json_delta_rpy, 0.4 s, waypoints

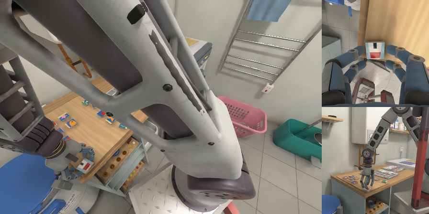R 575 341 850, 0 -1 -100, 59 -81 1, 43, tips 18 -29 146, 18 29 146, -18 29 147, -18 -29 146. Base. Camera 291 148 1345, 56 -35 -75, -53 -85 0

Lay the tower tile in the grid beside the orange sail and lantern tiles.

{"arm": {"position": {"x": 0.8, "y": -0.3, "z": -17.8}, "grip": 0.26, "thumb": {"thumb_x": 0.0, "thumb_y": 6.1, "thumb_z": -1.0}, "index": {"index_x": 0.0, "index_y": -9.1, "index_z": -2.0}, "middle": {"middle_x": 0.0, "middle_y": -9.2, "middle_z": -2.0}, "ring": {"ring_x": 0.0, "ring_y": 8.1, "ring_z": -2.0}}, "base": {"forward": 0.2, "left": -0.1, "turn_left": 0.0}}
